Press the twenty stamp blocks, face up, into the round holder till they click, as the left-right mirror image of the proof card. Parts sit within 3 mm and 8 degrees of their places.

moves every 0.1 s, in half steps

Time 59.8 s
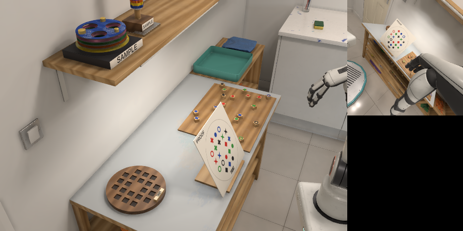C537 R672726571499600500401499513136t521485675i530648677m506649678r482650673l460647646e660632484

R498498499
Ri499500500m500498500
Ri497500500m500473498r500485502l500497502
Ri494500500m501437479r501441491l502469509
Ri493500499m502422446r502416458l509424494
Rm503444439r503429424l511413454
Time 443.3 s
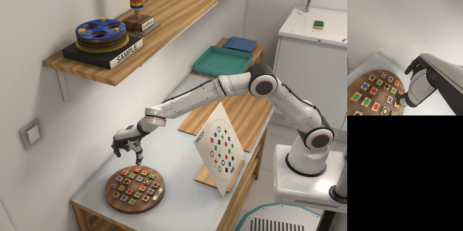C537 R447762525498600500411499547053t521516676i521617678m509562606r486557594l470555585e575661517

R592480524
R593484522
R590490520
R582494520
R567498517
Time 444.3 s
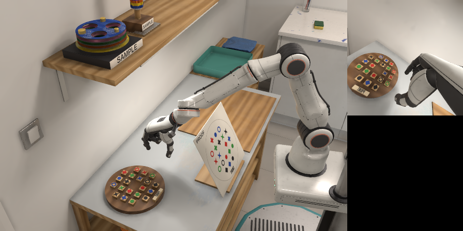C537 R478759531500600500412500547053t521515676i521617678m509562606r486557594l470555585e600643520

hold
hold
hold
hold
hold
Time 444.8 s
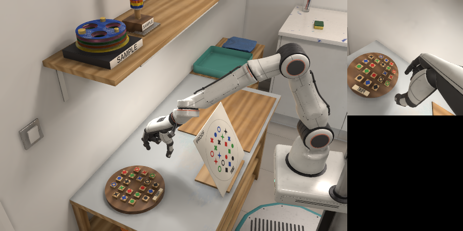C537 R477759531500600500412500547053t521515676i521617678m509562606r486557594l470555585e600643520

hold
hold
hold
hold
hold
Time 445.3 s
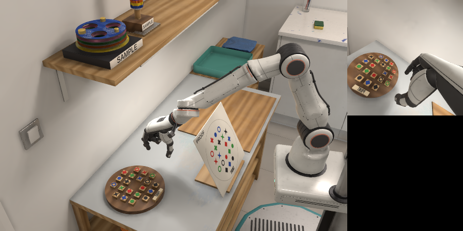C537 R477759531500600500412500547053t521515676i521617678m509562606r486557594l470555585e600643520

done
